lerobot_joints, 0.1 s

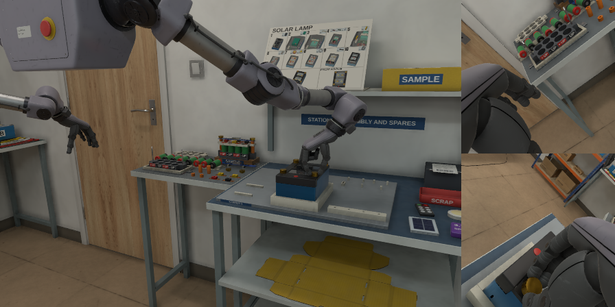R joints 42 31 37 50 -109 -129, 461 -490 129, 0 0 -100, -31 95 0, 15, tips 14 32 124, 22 62 126, 5 61 125, -11 40 63, -27 37 57. L joints -53 51 136 0 -46 51, 275 360 178, 0 0 -100, -100 0 0, 96, tips 15 12 123, 26 -105 124, 5 -106 125, -16 -106 122, -40 -102 103. Torso joints 569. Base. Camera -596 -771 451, 85 47 -23, 48 -88 -3
{"right_j1.pos": 42.2, "right_j2.pos": 30.9, "right_j3.pos": 37.0, "right_j4.pos": 50.5, "right_j5.pos": -108.9, "right_j6.pos": -129.4, "right_grip.pos": 15, "right_thumb_x.pos": 14.5, "right_thumb_y.pos": 32.0, "right_thumb_z.pos": 124.2, "right_index_x.pos": 21.8, "right_index_y.pos": 62.5, "right_index_z.pos": 125.7, "right_middle_x.pos": 5.0, "right_middle_y.pos": 60.5, "right_middle_z.pos": 125.2, "right_ring_x.pos": -11.4, "right_ring_y.pos": 40.0, "right_ring_z.pos": 62.7, "right_little_x.pos": -27.0, "right_little_y.pos": 37.2, "right_little_z.pos": 56.6, "left_j1.pos": -52.6, "left_j2.pos": 51.4, "left_j3.pos": 135.7, "left_j4.pos": 0.5, "left_j5.pos": -46.0, "left_j6.pos": 51.1, "left_grip.pos": 100, "left_thumb_x.pos": 15.0, "left_thumb_y.pos": 12.0, "left_thumb_z.pos": 123.1, "left_index_x.pos": 25.9, "left_index_y.pos": -105.4, "left_index_z.pos": 124.4, "left_middle_x.pos": 5.0, "left_middle_y.pos": -106.2, "left_middle_z.pos": 125.3, "left_ring_x.pos": -16.1, "left_ring_y.pos": -106.4, "left_ring_z.pos": 121.7, "left_little_x.pos": -39.7, "left_little_y.pos": -102.0, "left_little_z.pos": 103.2, "t1.pos": 568.8, "forward.pos": 0.0, "left.pos": 0.0, "turn_left.pos": 0.0}

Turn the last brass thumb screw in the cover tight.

{"right_j1.pos": 41.8, "right_j2.pos": 31.1, "right_j3.pos": 37.6, "right_j4.pos": 51.0, "right_j5.pos": -108.9, "right_j6.pos": -128.8, "right_grip.pos": 0, "right_thumb_x.pos": 15.8, "right_thumb_y.pos": 44.3, "right_thumb_z.pos": 121.1, "right_index_x.pos": 20.8, "right_index_y.pos": 55.9, "right_index_z.pos": 123.9, "right_middle_x.pos": 5.0, "right_middle_y.pos": 55.8, "right_middle_z.pos": 123.1, "right_ring_x.pos": -11.4, "right_ring_y.pos": 40.0, "right_ring_z.pos": 60.0, "right_little_x.pos": -27.0, "right_little_y.pos": 37.2, "right_little_z.pos": 54.6, "left_j1.pos": -52.6, "left_j2.pos": 51.5, "left_j3.pos": 135.7, "left_j4.pos": 0.4, "left_j5.pos": -46.0, "left_j6.pos": 51.2, "left_grip.pos": 100, "left_thumb_x.pos": 15.0, "left_thumb_y.pos": 11.9, "left_thumb_z.pos": 123.1, "left_index_x.pos": 25.9, "left_index_y.pos": -105.4, "left_index_z.pos": 124.4, "left_middle_x.pos": 5.0, "left_middle_y.pos": -106.2, "left_middle_z.pos": 125.3, "left_ring_x.pos": -16.1, "left_ring_y.pos": -106.3, "left_ring_z.pos": 121.7, "left_little_x.pos": -39.7, "left_little_y.pos": -102.0, "left_little_z.pos": 103.2, "t1.pos": 568.8, "forward.pos": 0.0, "left.pos": -0.1, "turn_left.pos": 0.0}
